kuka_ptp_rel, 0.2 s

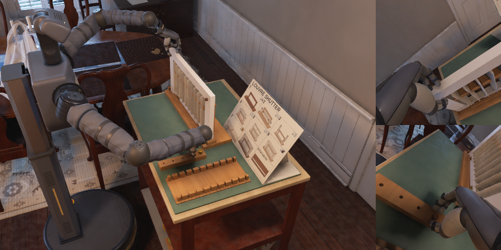R joints 65 59 -77 77 117 -69 -81, 524 -320 49, 0 0 -100, 4 100 0, 22, tips 15 28 124, 24 65 126, 6 66 125, -10 40 66, -21 39 60. L joints 106 39 -91 92 71 -75 57, 631 161 318, 4 -1 -100, -100 0 -4, 17, tips 15 -23 124, 15 -68 125, 6 -43 74, -10 -40 66, -21 -39 59. Torso joints 732. Base. Camera 47 -1435 1191, 30 72 -63, 92 -39 -1

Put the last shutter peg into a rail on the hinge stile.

R: PTP_REL {A1 0.01, A2 -0.03, A3 0.00, A4 -0.06, A5 0.01, A6 -0.02, A7 -0.02}
R: GRIP(11.3)
R: SET_thumb({thumb_x 0.2, thumb_y 5.8, thumb_z 0.0})
R: SET_index({index_x -0.1, index_y -6.3, index_z -0.1})
R: SET_middle({middle_x 0.0, middle_y -9.8, middle_z 1.0})
L: PTP_REL {A1 -0.01, A2 -0.03, A3 -0.01, A4 -0.06, A5 0.01, A6 0.01, A7 -0.03}
L: GRIP(20.9)
L: SET_index({index_x -0.1, index_y -0.9, index_z 0.1})
